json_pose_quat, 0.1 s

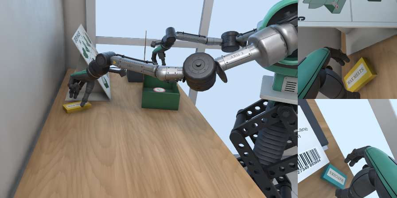R 618 -226 62, -11 -19 -98, 87 -49 0, 63, tips 15 8 125, 24 86 126, 7 85 125, -10 41 66, -21 39 60. L 708 374 41, 19 37 -91, -89 45 0, 73, tips 15 -3 124, 24 -91 126, 6 -91 125, -10 -40 66, -21 -39 60. Base. Camera 105 1055 454, 37 -84 -41, -90 -43 8
{"right": {"position": [0.618, -0.226, 0.062], "rotation": [0.054, 0.858, 0.501, -0.097], "gripper": 0.063, "thumb": [0.015, 0.008, 0.125], "index": [0.024, 0.086, 0.126], "middle": [0.007, 0.085, 0.125], "ring": [-0.010, 0.041, 0.066], "little": [-0.021, 0.039, 0.060]}, "left": {"position": [0.708, 0.374, 0.041], "rotation": [0.183, -0.511, 0.832, 0.111], "gripper": 0.073, "thumb": [0.015, -0.003, 0.124], "index": [0.024, -0.091, 0.126], "middle": [0.006, -0.091, 0.125], "ring": [-0.010, -0.040, 0.066], "little": [-0.021, -0.039, 0.060]}, "base": [0.000, 0.000, 0.000]}

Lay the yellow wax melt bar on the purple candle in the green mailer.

{"right": {"thumb": [0.015, 0.007, 0.125], "middle": [0.007, 0.086, 0.125], "ring": [-0.010, 0.041, 0.067]}, "left": {"position": [0.708, 0.374, 0.034], "gripper": 0.074, "thumb": [0.015, -0.002, 0.124], "index": [0.024, -0.091, 0.125]}}
